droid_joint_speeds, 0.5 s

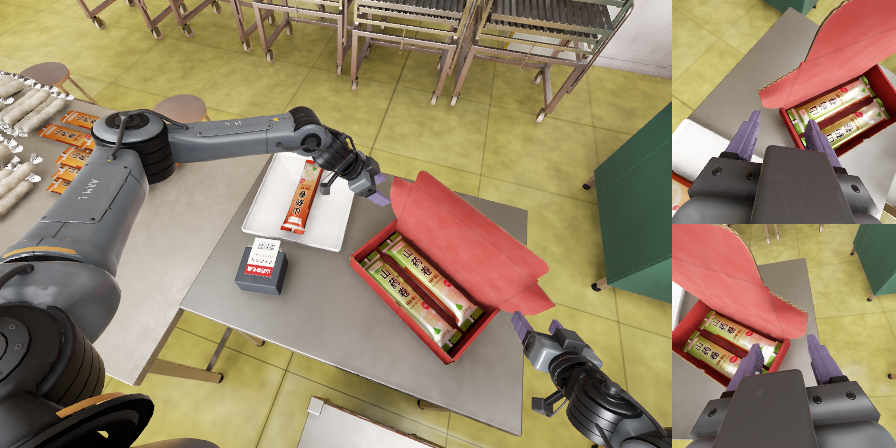R joints 79 52 -108 105 -16 -26 95, 592 -164 1028, 65 36 -67, 48 -88 0, 64. L joints 70 55 -86 83 -38 2 72, 642 285 1029, 49 -42 -77, -66 -75 0, 64. Torso joints 551. Base. Head 43 60. Camera 209 46 1668, 37 35 -86, 68 -73 0

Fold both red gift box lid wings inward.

[0.00, -0.26, 0.04, -0.44, -0.08, 0.24, 0.06, 0.32, 0.06, -0.37, -0.02, -0.53, -0.09, 0.13, -0.06, 0.32, -0.002, 0.000, 0.000, 0.000, 0.00, 0.00]
